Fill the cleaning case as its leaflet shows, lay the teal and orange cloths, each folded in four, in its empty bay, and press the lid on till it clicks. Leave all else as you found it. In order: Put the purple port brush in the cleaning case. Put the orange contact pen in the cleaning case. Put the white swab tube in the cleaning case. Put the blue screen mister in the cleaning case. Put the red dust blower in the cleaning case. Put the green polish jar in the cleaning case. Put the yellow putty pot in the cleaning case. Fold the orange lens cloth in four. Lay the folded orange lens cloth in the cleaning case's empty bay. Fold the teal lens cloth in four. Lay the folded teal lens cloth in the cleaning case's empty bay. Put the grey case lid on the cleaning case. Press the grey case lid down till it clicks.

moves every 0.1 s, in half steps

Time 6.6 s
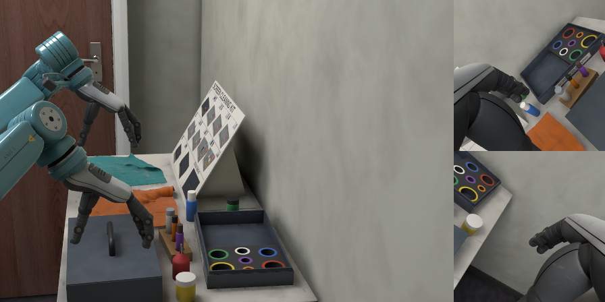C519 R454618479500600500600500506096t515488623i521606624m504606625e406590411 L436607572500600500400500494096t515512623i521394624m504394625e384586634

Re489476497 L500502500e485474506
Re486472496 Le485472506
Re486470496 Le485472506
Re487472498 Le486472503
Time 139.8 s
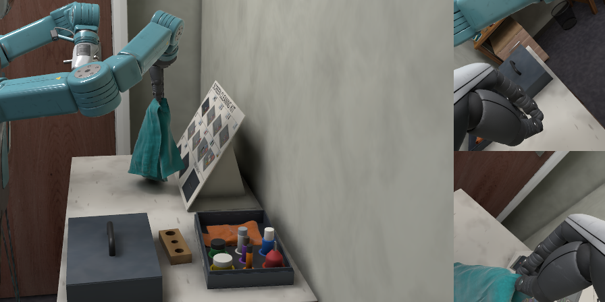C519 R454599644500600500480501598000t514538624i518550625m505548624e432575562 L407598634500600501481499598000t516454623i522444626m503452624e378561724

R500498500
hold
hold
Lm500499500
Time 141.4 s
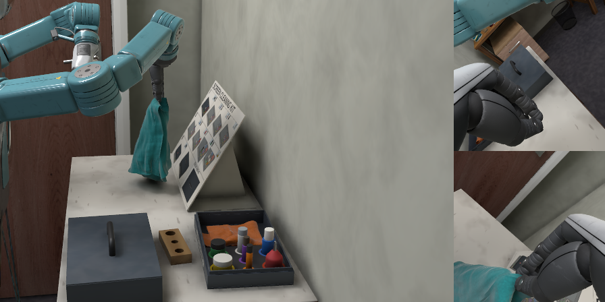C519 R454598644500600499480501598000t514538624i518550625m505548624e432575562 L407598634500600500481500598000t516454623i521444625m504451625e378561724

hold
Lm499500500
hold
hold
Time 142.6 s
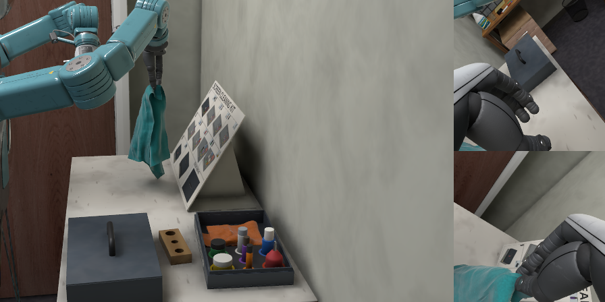C519 R452588642500600499507501600000t514538624i518550625m505547624e429569557 L407601641500600500470500595031t515477624i521430625m504430625e374561730

R486478487500538500500e484478475 L502518542500478500500
R488486491501538502500e483476477 L503520544500478500500t500500501
R489490492501538502500 L504518546500478500500
R489492492500538500500 L503518544500478500500e470496532
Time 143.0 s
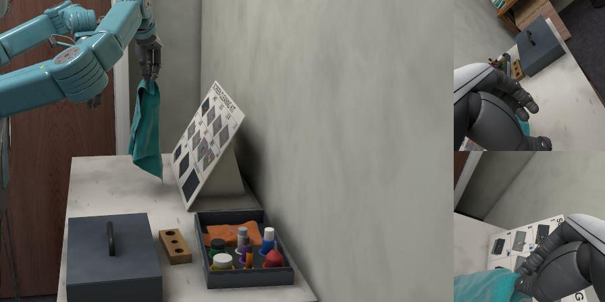C519 R449585639500600500534501594000t514538624i518550625m505547624e426564552 L408605650500600500455500589033t515477624i521430625m504429625e369562738

R491492491500538500500 L503518544500478500500e468496533
R491492491500538500500 L503518544500478500500e470500530
R488492491500540500500 L503520544500478500500e470502530
R488494491500540500500 L504520546500478500500
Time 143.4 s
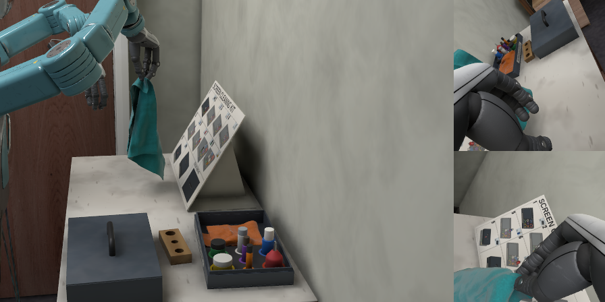C519 R447583638500600500556500583000t514538624i518550625m505547624e423560550 L408608658500600500442500582032t515477625i521430625m504429625e362561744

R487494489500538500500 L504518546500478500500
R485496490500538500500 L503518544500478500500
R485496490499538498500 L504518541500480500500
R485496490499538498500 L504516537500482500500
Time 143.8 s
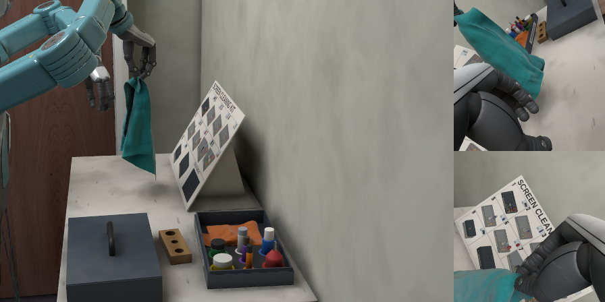C519 R444582635500600500579500561000t514538624i518550625m505547624e421556550 L409613669500600499429501570032t515477625i521430625m504429625e356563750

R486496491500536500500 L503512530501484502500
R491496491500530500500 L501508522503488501500
R493498492500522500500 L501506515502492499500
R495498496500514500500 L501506511500494500500
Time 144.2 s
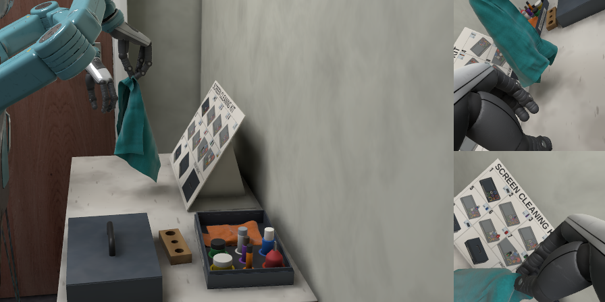C519 R442581633501600500591500542000t514538624i518550625m505547624e420553552 L409615674500600500422500563032t515477625i521430625m504429625e353564752

hold
hold
R500500500
hold
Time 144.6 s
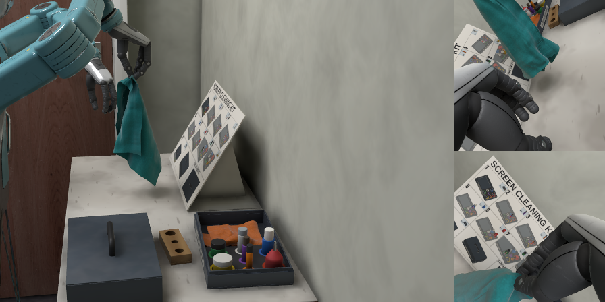C519 R441581633501600500592500539000t514538624i518550625m505547624e420552552 L410615675500600500421500562032t515477625i521430625m504429625e353564752

hold
hold
hold
hold
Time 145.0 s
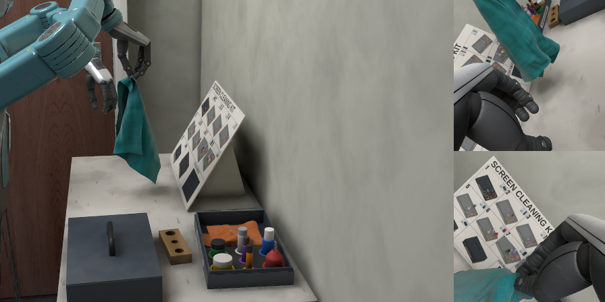C519 R441581633500600500592500539000t514538624i518550625m505547624e420552552 L410615675500600500422500562032t515477625i521430625m504429625e353564752

hold
hold
hold
hold
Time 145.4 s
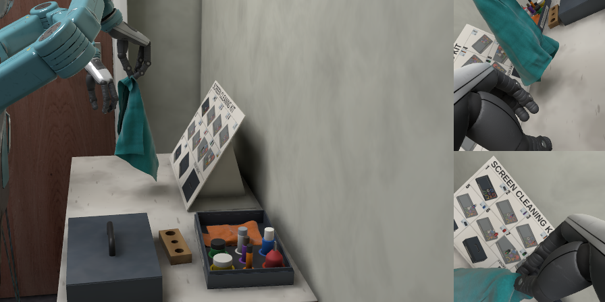C519 R441581633500600500592500539000t514538624i518550625m505547624e420552552 L410615675500600500422500562032t515477625i521430625m504429625e353564752

hold
hold
hold
hold
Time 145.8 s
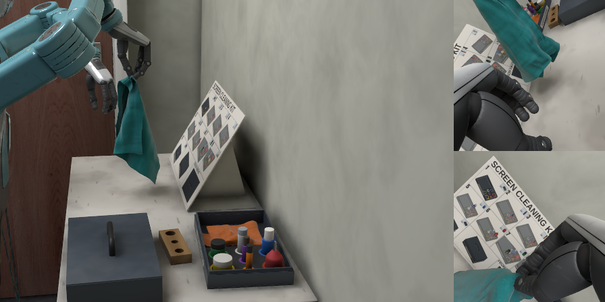C519 R441581633500600500592500539000t514538624i518550625m505547624e420552552 L410615675500600500422500562032t515477625i521430625m504429625e353564752

hold
hold
hold
hold
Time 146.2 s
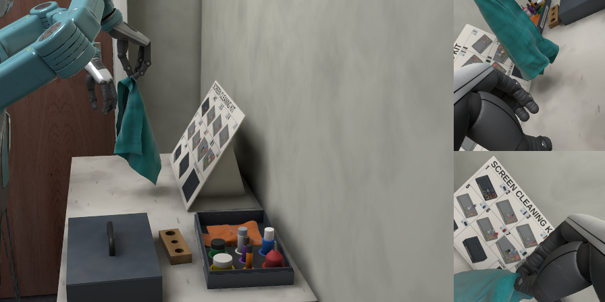C519 R441581633500600500592500539000t514538624i518550625m505547624e420552552 L410615675500600500422500562032t515477625i521430625m504429625e353564752

hold
hold
hold
hold
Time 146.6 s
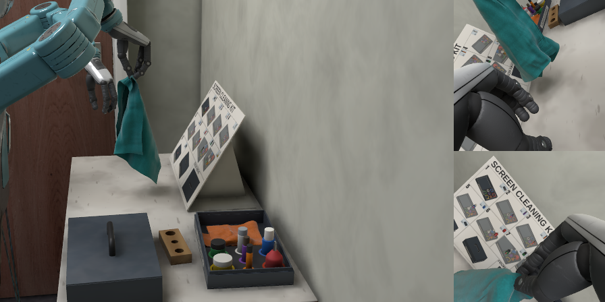C519 R441581633500600500592500539000t514538624i518550625m505547624e420552552 L410615675500600500422500562032t515477625i521430625m504429625e353564752

hold
hold
hold
hold
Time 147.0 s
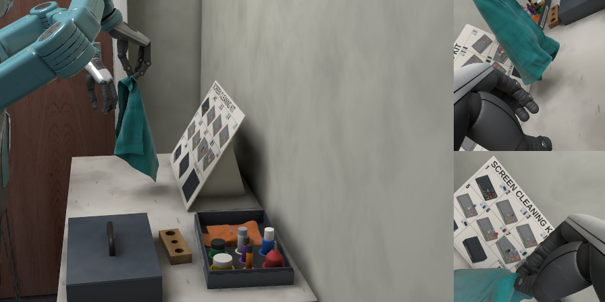C519 R441581633500600500592500539000t514538624i518550625m505547624e420552552 L410615675500600500422500562032t515477625i521430625m504429625e353564752

hold
hold
hold
hold
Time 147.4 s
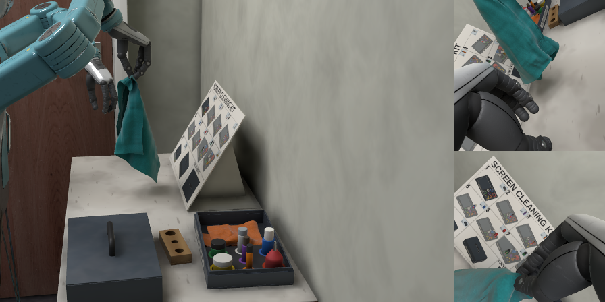C519 R441581633500600500592500539000t514538624i518550625m505547624e420552552 L410615675500600500422500562032t515477625i521430625m504429625e353564752

hold
hold
hold
hold
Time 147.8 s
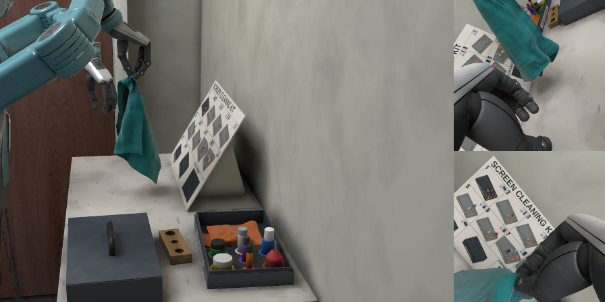C519 R441581633500600500592500539000t514538624i518550625m505547624e420552552 L410615675500600500422500562032t515477625i521430625m504429625e353564752

hold
hold
hold
hold
R502500499500504500500e503508505 L502502492502504495500t501502500i500498500m501498500
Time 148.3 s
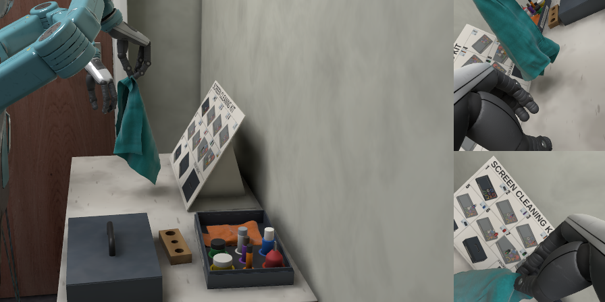C519 R441581633500600500592500539000t514538624i518550625m505547624e420552552 L410615675500600500422500562032t515477625i521430625m504429625e353564752

R504500495500510500500e500504504 L504504482504508491500
R510500493499516503500 L508508473508514485500
R510496490500522500500 L508508464512518480500
R510500490500526500500 L508514457513520477500
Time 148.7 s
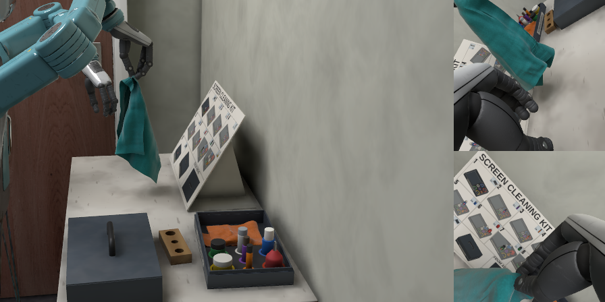C519 R443581632500600500596500529000t514538624i518550625m505547624e420552554 L411617669510599505428504569036t515479625i521428625m504428625e357564749

R515502490500528500500 L513514457512522475500
R517502489500530500500 L513516457512522475500
R516500487500530500500 L510514456514522475500
R513498486500530500500 L510514456514522475500
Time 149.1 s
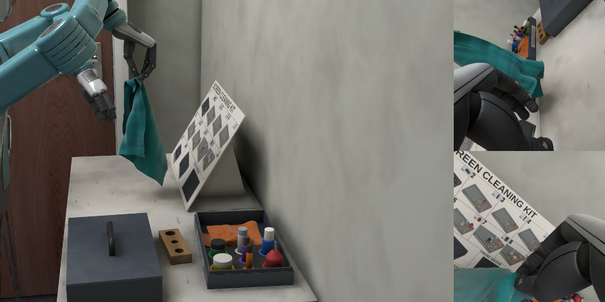C519 R446581629499600500600501508000t514538624i518550625m505547624e420551556 L415620660529595511441509580036t515479625i521428625m504427625e365564743

R516500487499530498500 L510516456514522475500e535504468
R516502487499528498500 L511516458512522475500e534504466
R516500487500528500500e498490513 L511516458512522475500e532508467
R514500488500530500500e491480512 L512514455511522474500
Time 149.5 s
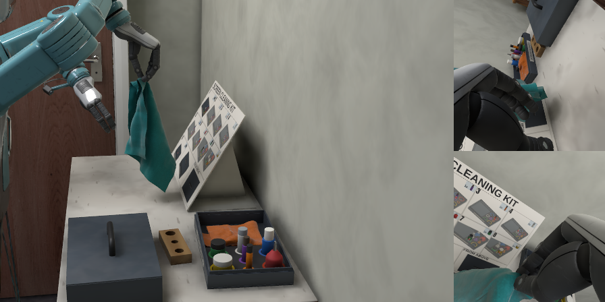C519 R449581626500600500599500487000t514538624i518550625m505547624e420549558 L418623651548587513457510590036t515479625i521428625m504427625e372566736

R514500488500530500500e487474514 L512516455513522473500
R513500491500526500500e491482512 L511516458514522475500
R513500491500522500500 L511516458512522475500
R508502493500516500500 L511516458512522475500
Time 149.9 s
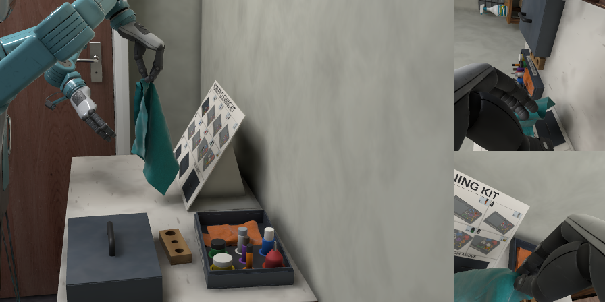C519 R452581624500600500595500468000t514538624i518550625m505547624e418546561 L421626642566575512474508596036t515479625i521428625m504427625e378569729

R504500495500510500500 L512516459514522475500
L513514461512522475500
L511514465511520478500
L509510475508514485500
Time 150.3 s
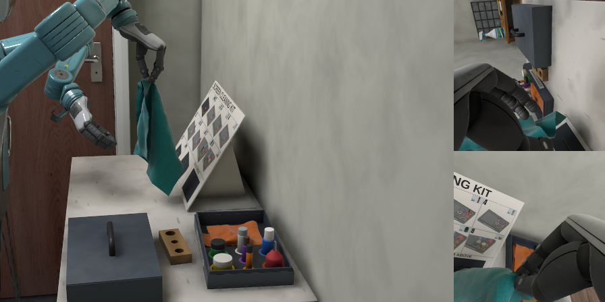C519 R453581623500600500593500463000t514538624i518550625m505546624e418545561 L424628633579561506490502599036t515479625i521428625m504427625e383573722

L504508482506508490500
hold
L501502497501502497500
hold
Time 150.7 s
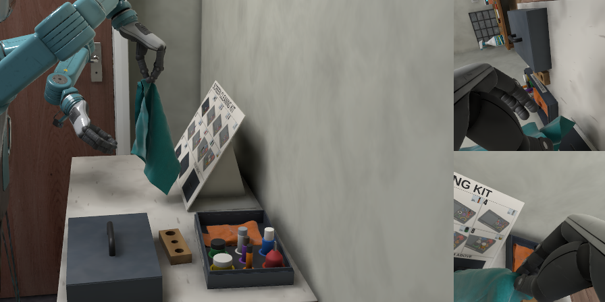C519 R453581623500600500593500463000t514538624i518550625m505546624e418545561 L425629631582557505494500600036t515479625i521428625m504427625e384575720

hold
hold
hold
hold
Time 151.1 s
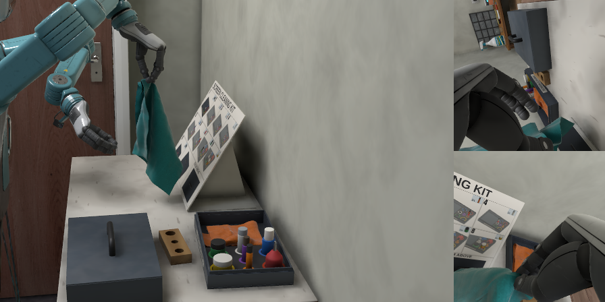C519 R453581624500600500593500463000t514538624i518550625m505546624e418545561 L425629631582557505494500600036t515479625i521428625m504427625e384575720

hold
hold
hold
hold
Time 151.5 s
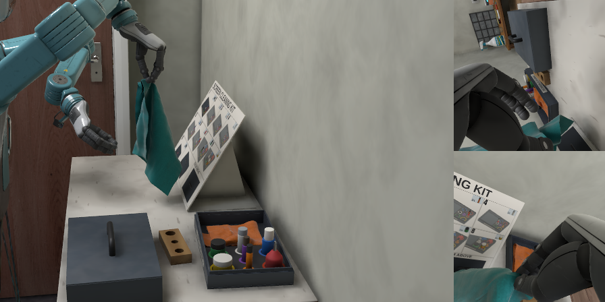C519 R453581624500600500593500463000t514538624i518550625m505546624e418545561 L425629631582557505494500600036t515479625i521428625m504427625e384575720

hold
hold
hold
hold
hold
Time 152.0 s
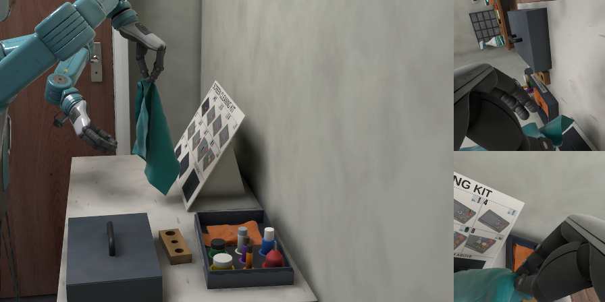C519 R453581624500600500593500463000t514538624i518550625m505546624e418545561 L425629631582557505494500600036t515479625i521428625m504427625e384575720

hold
hold
hold
hold
hold
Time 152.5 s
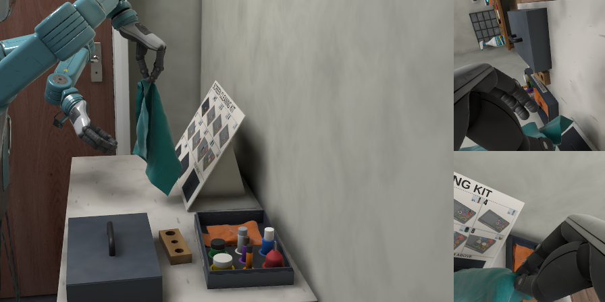C519 R453581624500600500593500463000t514538624i518550625m505546624e418545561 L425629631582557505494500600036t515479625i521428625m504427625e384575720

hold
hold
hold
hold
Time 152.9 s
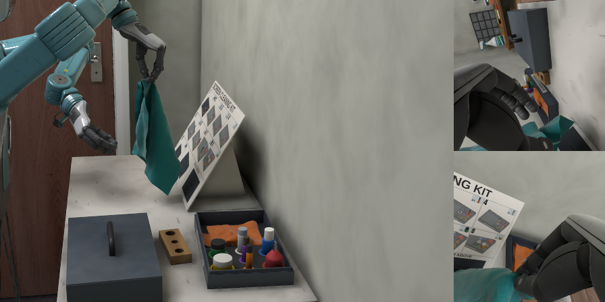C519 R453581624500600500593500463000t514538624i518550625m505546624e418545561 L425629631582557505494500600036t515479625i521428625m504427625e384575720

hold
hold
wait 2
L507500508500500496500t500497500i500501500m500501500
L515502515501500488500t500494500i500505500m500505500
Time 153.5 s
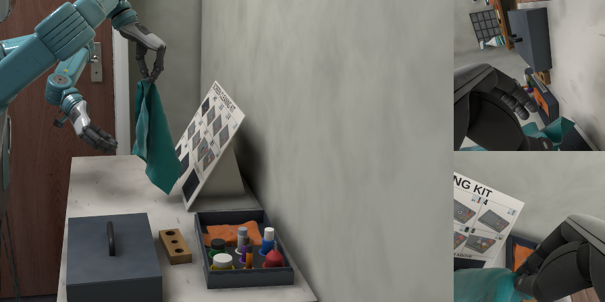C519 R453581623500600500593500463000t514538624i518550625m505546624e418545561 L425629631583556505494500600036t515479625i521428625m504428625e384575721

L520506521501500481500e497518515
L521506523500500479500i500504500m500505500e496524518
L519504522501498481500t500495499i500502500m500501500
L514504517501498486500t500499500m500501500
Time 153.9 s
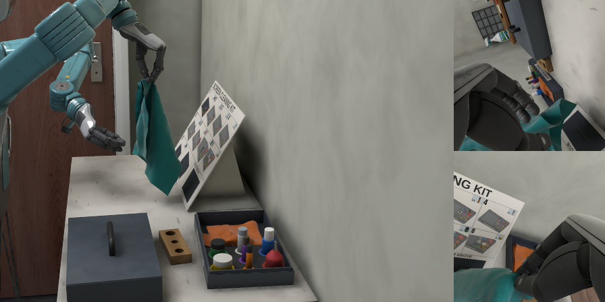C519 R453582623500600500593500463000t514538624i518550625m505546624e418546561 L430629635589545505494500600025t516473625i521433625m505433625e383580725

L507502510
hold
hold
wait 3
L502500499
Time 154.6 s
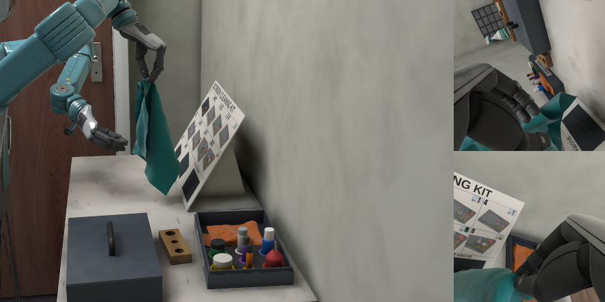C519 R453581624500600500593500463000t514538624i518550625m505546624e418545561 L431630637591541506494500600024t515473625i521434625m505433625e383581726

hold
L502500499
hold
hold
L515498499499502498500t500497500i500502500m500502500
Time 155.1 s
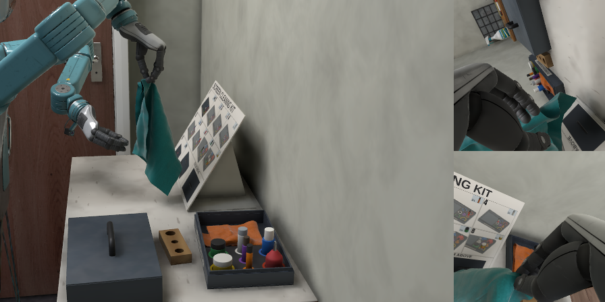C519 R453581624500600500593500463000t514538624i518550625m505546624e418545561 L431630637591541506494500600024t515473625i521434625m505433625e383581725

L530496497t500497499m500501500
L534496495t500491498i500505499m500502499
L526498493t500499500i500501500m499500500
L514500488t500494499i500504499m500502500
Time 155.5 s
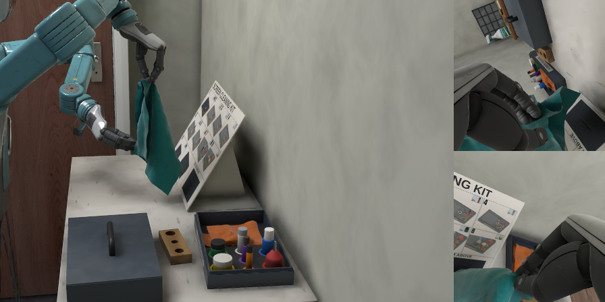C519 R453581623500600500593500463000t514538624i518550625m505546624e418545561 L438629636591540505494500600016t516467624i521437625m504435625e384581724

L507500483t500503501i500499501m500501501
L503500480502500499500t500497500i500502500m500501500
L502500483t499504501i500499501m500501500
L502500487
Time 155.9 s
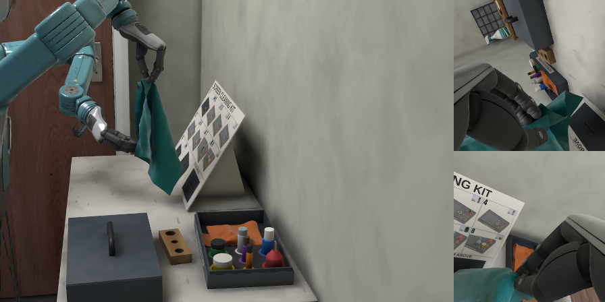C519 R453581623500600500593500463000t514538624i518550625m505546624e418545561 L439629632591540505494500600015t515467624i521438626m504436625e385582721

L503500494i500499500
hold
hold
hold
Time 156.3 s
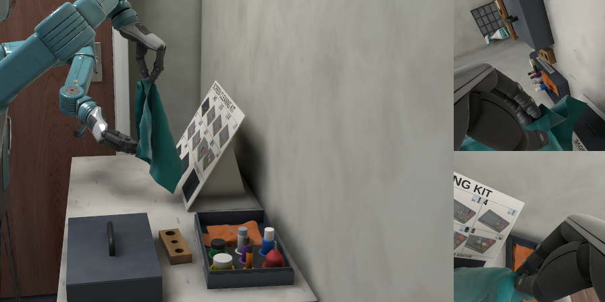C519 R453581624500600500593500463000t514538624i518550625m505546624e418545561 L439629631591540505494500600018t515470625i521437625m504437625e386582720

hold
hold
L497500499i500499500m500499500
L495500496
L494500494
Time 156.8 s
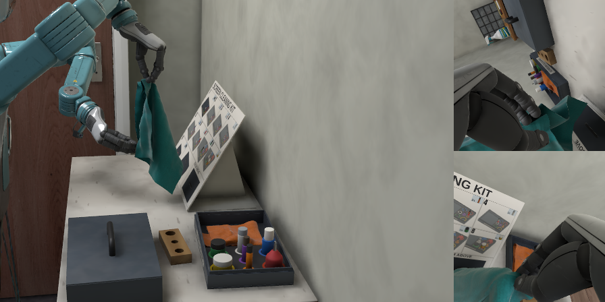C519 R453581624500600500593500463000t514538624i518550625m505546624e418545561 L438629631591540505494500600018t515470625i521436625m504436625e386582720

L496502493
L499502494
L502502495
hold
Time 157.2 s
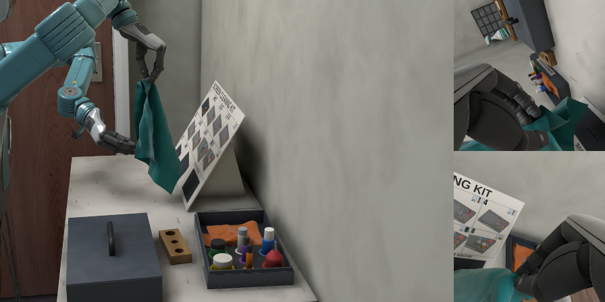C519 R453581623500600500593500463000t514538624i518550625m505546624e418545561 L438630629591540505494500600019t515470625i521436625m504436625e386582718

hold
hold
hold
hold
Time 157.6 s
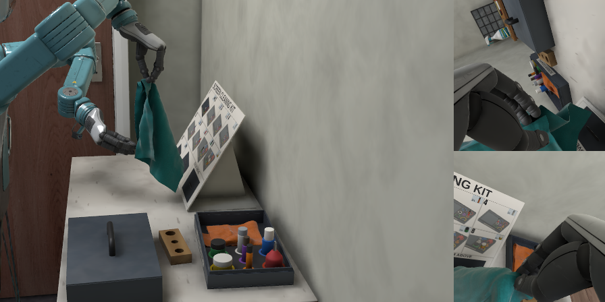C519 R453581624500600500593500463000t514538624i518550625m505546624e418545561 L438630629591540505494500600019t515470625i521436625m504436625e386582718

hold
hold
hold
hold
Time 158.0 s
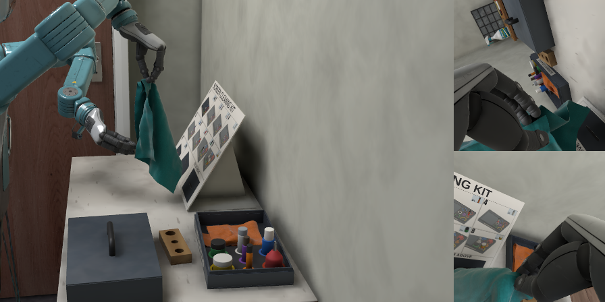C519 R453581624500600500593500463000t514538624i518550625m505546624e418545561 L438629630591540505494500600019t515470625i521436625m504436625e386582718

hold
hold
L503506501t500506500i500494500m500495500
L505510504t500511500i500490500m500490500e500502500
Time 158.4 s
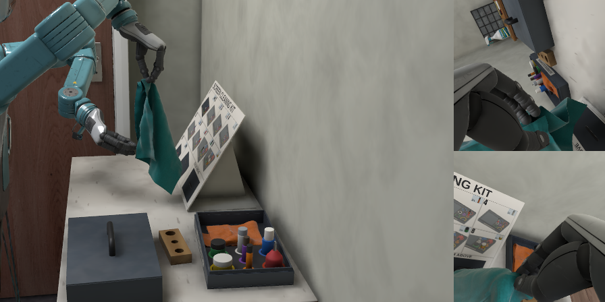C519 R453581623500600500593500463000t514538624i518550625m505546624e418545561 L438630630591540505494500600024t515472625i521433625m504433625e386583718

L506512506
L508510507
L511508508i500498500
L514504509
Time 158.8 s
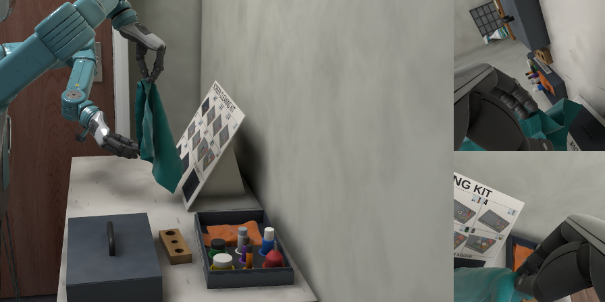C519 R453581624500600500593500463000t514538624i518550625m505546624e418545561 L440632631591540505494500600039t515480625i521426625m504426625e386584719

L514498509
L515492508
L515488508
L514488506
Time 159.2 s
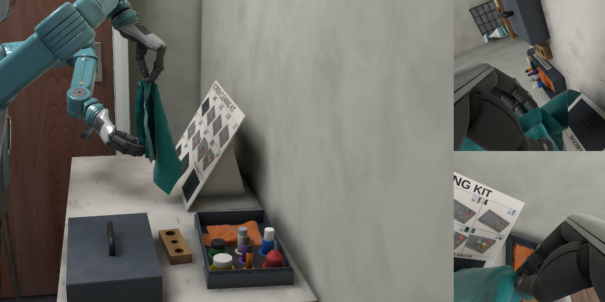C519 R453581623500600500593500463000t514538624i518550625m505546624e418545561 L444630633591540505494500600040t515481625i521426625m504426625e386583720

L509492504
hold
hold
hold
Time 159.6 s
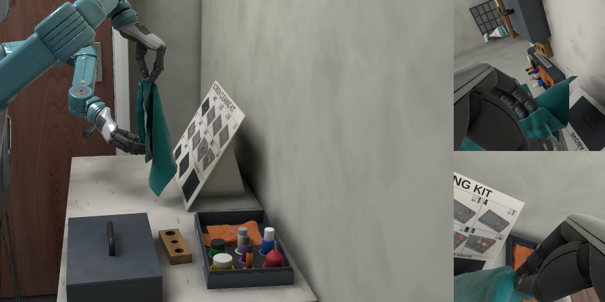C519 R453581624500600500593500463000t514538624i518550625m505546624e418545561 L444630633591540505494500600040t515481625i521426625m504426625e385582721

hold
hold
hold
hold
